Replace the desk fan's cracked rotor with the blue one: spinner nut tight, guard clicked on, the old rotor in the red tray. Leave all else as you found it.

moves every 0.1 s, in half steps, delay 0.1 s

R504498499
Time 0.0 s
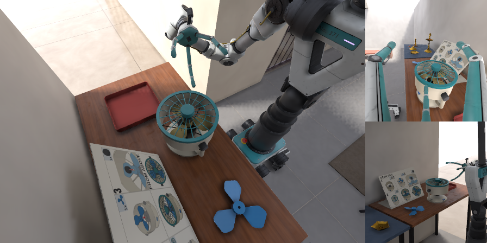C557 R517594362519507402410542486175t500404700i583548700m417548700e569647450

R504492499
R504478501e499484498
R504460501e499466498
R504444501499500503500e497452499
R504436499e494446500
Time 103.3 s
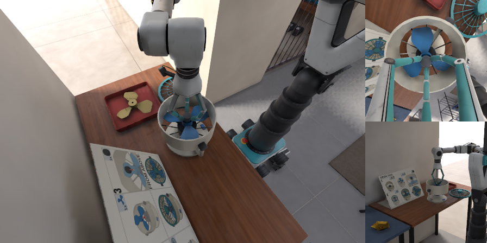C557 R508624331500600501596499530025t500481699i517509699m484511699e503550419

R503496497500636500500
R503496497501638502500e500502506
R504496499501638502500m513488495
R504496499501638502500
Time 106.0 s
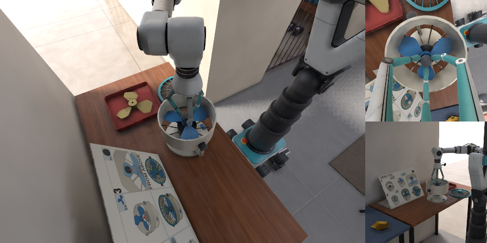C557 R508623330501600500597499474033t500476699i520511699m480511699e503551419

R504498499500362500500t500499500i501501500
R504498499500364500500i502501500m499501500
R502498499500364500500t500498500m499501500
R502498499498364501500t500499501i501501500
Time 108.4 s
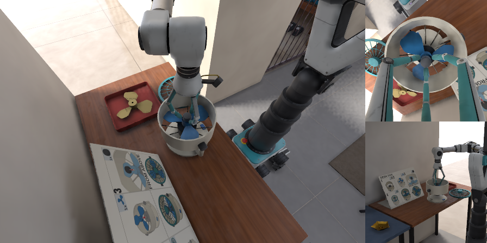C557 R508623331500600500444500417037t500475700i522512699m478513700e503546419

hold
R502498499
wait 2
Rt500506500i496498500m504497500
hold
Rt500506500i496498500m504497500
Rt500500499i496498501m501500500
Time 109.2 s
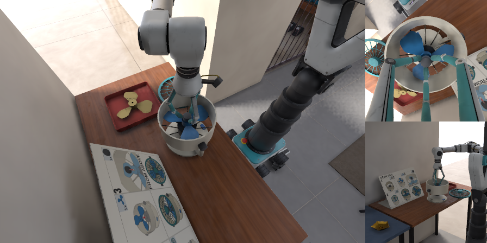C557 R508623331500600500444500417030t500479700i518511699m481511700e503546419

Rt500505498i496498499m505497498
Rt500510497i491494496m511494496
Rt500512497i489494496m513493496
Ri490494496m512493496
R504498499500524500500t500510497e500492500
R504498499500568500500i490493496m511492496
R504496499500608500500
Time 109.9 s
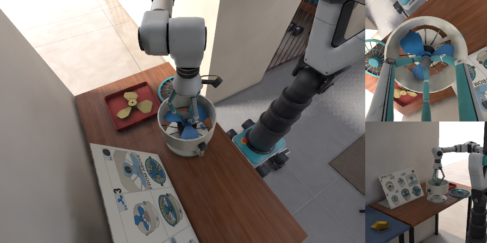C557 R508624331500600500441500419026t500481699i517510699m483511699e503546419

R504496499500630500500
R504496499500636500500
R504498499500638500500
R504498499500638500500
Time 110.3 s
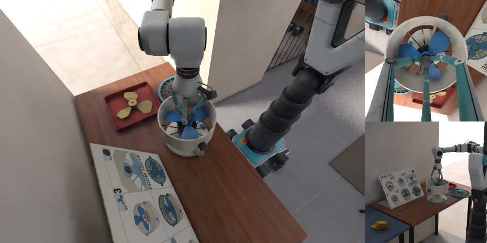C557 R508624331500600500401500488026t500481699i517510699m483511699e503546419

R504496499500638500500
R504496499500636500500m510490496
R504498499500636500500e501500502
R504498499501636502500
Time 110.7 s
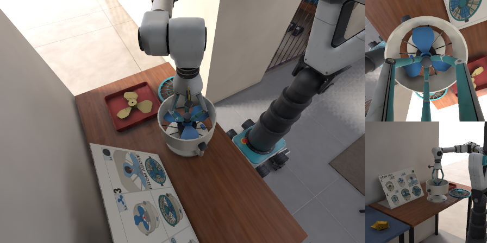C557 R508624331500600500418500557026t500481699i517510699m483511699e503547419

R504496499501638502500t500510497i487493495m511489495
R504496499500638500500t500509497i489494496m510490496
R504496499500638500500t500510497i488493496
R504496499500638500500t500511497i486492495m512489495
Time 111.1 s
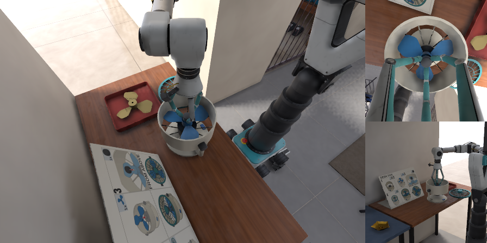C557 R508624331500600500498500600026t500481699i517510699m483510699e503548419

R504496499500638500500t500510497i488493496m510490496
R504496499500636500500m510489496e501504502
R504496499500636500500t500511497i486492495m512488495
R504496499500636500500t500513496i484492494m513487494
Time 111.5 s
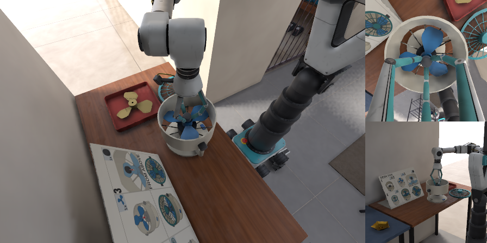C557 R508624331500600500565500576026t500481699i517510699m483510699e503549419

R504498499500638500500t500511497i486493495m511489495
R504496499500638500500t500513496i484492494m513488494
R504496499500638500500i483492494m514488494e501504504
R504496499500638500500
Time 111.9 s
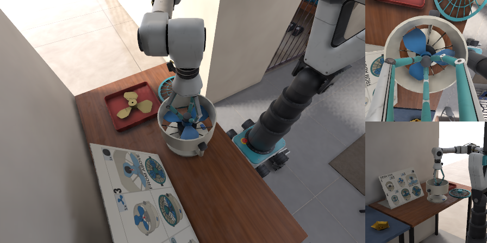C557 R508624331501600500600500492025t500481699i517510699m483510699e503551419

R504496499500638500500
R504496499500636500500
R504496499500636500500
R504496499500612500500t500511497i487493496m512489496
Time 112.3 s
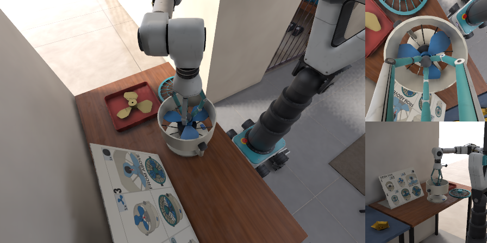C557 R508624331500600500561499421025t500481699i516510698m483509699e504552419

R504496499500568500500t500509498i490494497m509491497
hold
Rt500510497
R502498499500502500500m510492496
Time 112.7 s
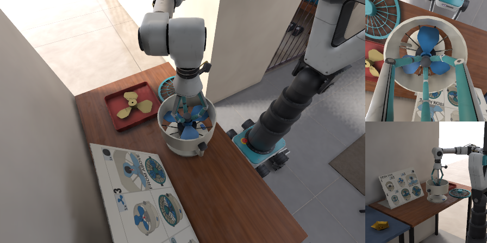C557 R508624331500600499525499403026t500480699i516509699m482509699e504553419

hold
hold
R502496499500496500500t500505498i495497498m505496498
R502496499500486500500t500499500i499500500m500500501
R502496499500448500500i501500500m499500500e499490503
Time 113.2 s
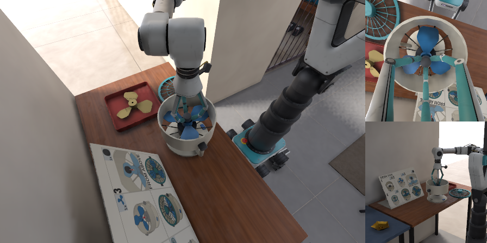C557 R508624331501600499525499403026t500480699i516510699m482509699e504553419

R502498499501406502500t500499500i501501500m499501500
R502498499501376502500t500498500i502500500m498501500
R504498499500366500500t500498500i502501500m498502500
R504498499500364500500t500497500i503501500m497502500
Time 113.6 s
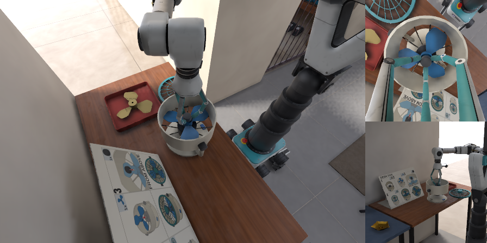C557 R508624331500600500573500432032t500477699i519511699m480510700e503551419

R504498499500362500500
R504498499500362500500m499501500
R504498499500362500500m500501500e499492504
R502498499500364500500
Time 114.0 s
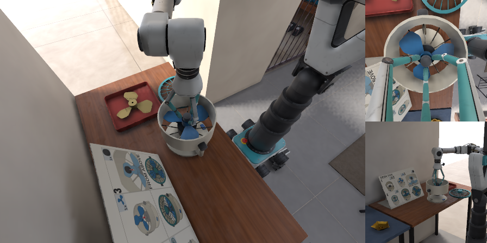C557 R508624330501600500600499509037t500475699i521512699m478512700e503550419

R502496499501364502500i501500500
R504496499500364500500
R504498501500362500500
R504498501500362500500e500492506
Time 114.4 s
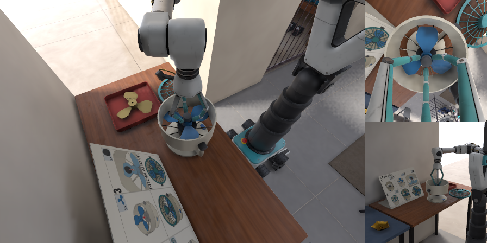C557 R508624330500600501560499580038t500475699i522512699m478512700e503549418

R503498501498362501500
R502498499498364501500
R502498499500364500500
R502498499500364500500
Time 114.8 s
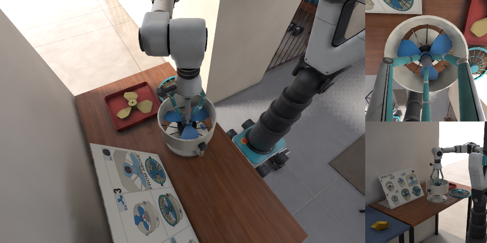C557 R508624331500600500491500600038t500475699i522512699m478512700e503548419

R504496499500362500500
R504498499500362500500e499492504
R502498499500362500500
R502498499500364500500
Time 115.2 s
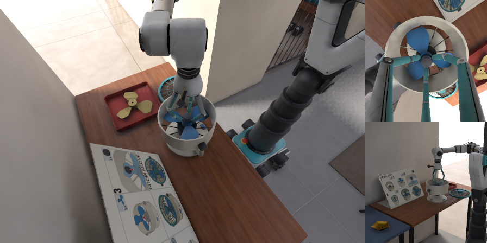C557 R508624330500600500420500560038t500475699i522512699m478512700e503547419

R502498499500364500500
R503498501500364500500
R502498499500362500500
R502498499500362500500e499490504
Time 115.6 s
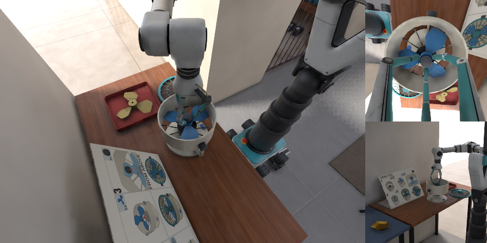C557 R508624331500600500404500471038t500475699i522512699m478512700e503546419

R502496499500370500500
R504496499500410500500
R504496499500454500500
hold
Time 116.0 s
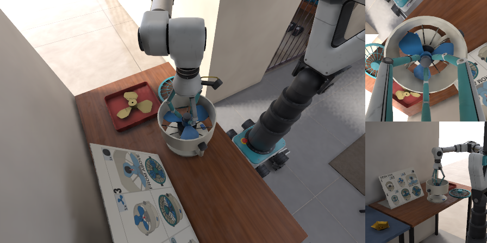C557 R508624330500600500441500419038t500475699i522512699m478512700e503545419

hold
hold
Rt500503500i498499500m503499500
Rt500505500i496498500m505497500
Rt500505500
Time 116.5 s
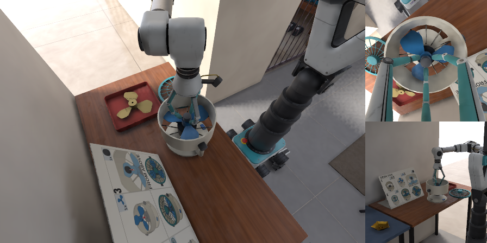C557 R508624330500600500447500415036t500476699i522512699m479512700e503545419

Rt500505500i496498500m504498500
Rt500501500i499500500m502499499
Rt500505498i494497498m508495497
Rt500510497i489493496m513492495
Rt500512496i486492495m516490494
R504498499500508500500t500509497i490494497m513492496
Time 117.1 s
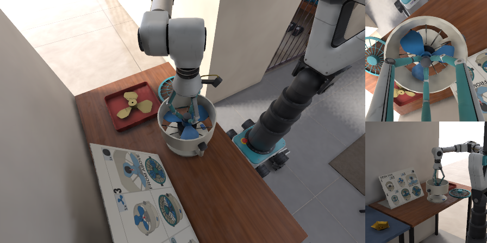C557 R508624330500600500447500415026t500480699i517509699m483510699e503545419

R504498499500546500500m512493496
R504498499500590500500m512492496
R504498499500622500500i490495497
R504496499500634500500
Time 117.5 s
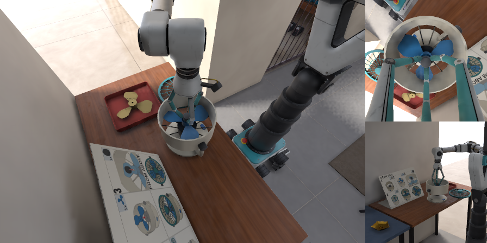C557 R508624330500600500422500438026t500481699i517509699m483511699e503545419

R504496499500636500500
R504498499500636500500t500510497i488494496m513490495
R504498499500638500500t500511497i486493495m515488494e501502502
R504498499500638500500t500512496i484491494m516487493
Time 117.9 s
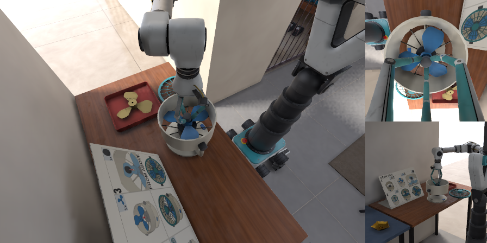C557 R508624330500600500401500515026t500481699i516510699m483511699e503547419

R504496499500638500500
R504496499500636500500
R504496499500636500500m516487494
R504496499500638500500
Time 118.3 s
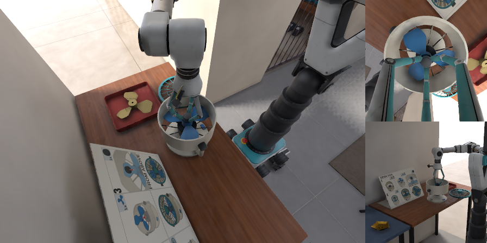C557 R508624331500600500445500584025t500481699i516510699m484511699e503547419

R504496499500638500500e501502502
R504496499500638500500
R504496499500636500500
R504496499500636500500
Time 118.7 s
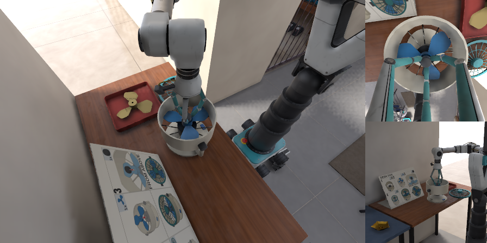C557 R508624331500600500535500593025t500481699i517509699m484510699e503548419

R503496497500638500500
R503496497500638500500i484493494m514487494
R504498499500638500500
R504496499500636500500e501502504
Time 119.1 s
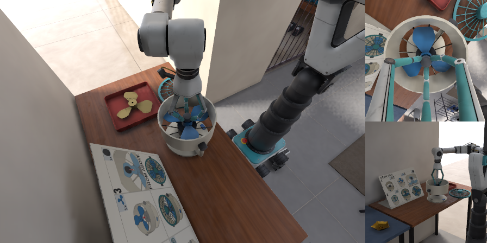C557 R508624331501600500593499536025t500481699i517509699m484510699e503550419

R503496497501638502500
R503496497501638502500
R503496497500638500500
R502496499500636500500
